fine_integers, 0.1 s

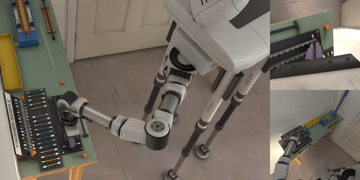R 733 -61 826, 12 32 -94, 33 88 34, 6. Camera 1195 551 2441, -44 -34 -83, -77 62 15
73294,-6068,82576,5473,29821,5247,648

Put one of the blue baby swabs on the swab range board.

73282,-6493,83838,5472,29815,5241,824
